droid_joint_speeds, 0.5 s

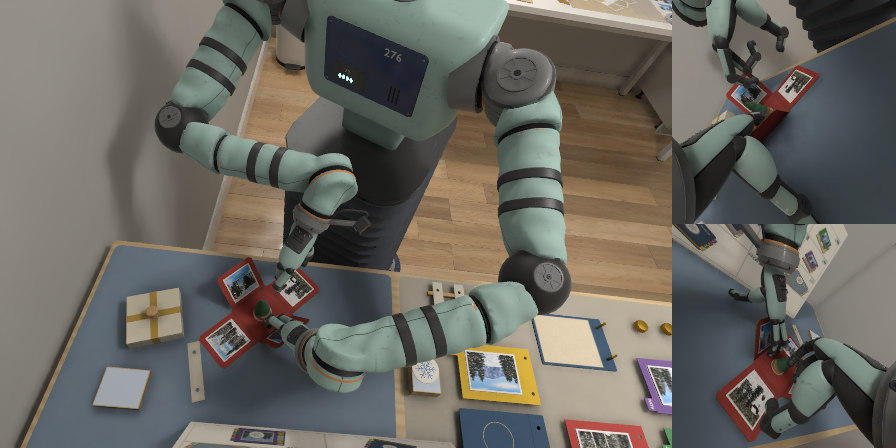R joints 65 17 -75 110 73 -136 151, 397 44 857, 3 -1 -100, 99 -11 3, 33, tips 13 8 92, 13 71 93, 5 36 62. L joints 64 44 -68 78 123 -74 -49, 491 122 804, 2 9 -100, 27 96 9, 81, tips 13 31 89, 18 -110 90, 4 -111 90. Torso joints 245. Base. Camera 719 220 1528, -56 -20 -80, -49 86 13

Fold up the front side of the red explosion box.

[-0.15, -0.20, -0.24, -0.24, -0.15, -0.12, 0.46, 0.59, 0.000, 0.000, 0.000, 0.000, 0.000, 0.000, 0.000, 0.000, 0.000, 0.00, 0.00, 0.00, 0.00, 0.00, 0.00, 0.00, 0.00, 0.000, 0.000, 0.000, 0.000, 0.000, 0.000, 0.000, 0.000, 0.000, 0.000, 0.000, 0.000, 0.000]
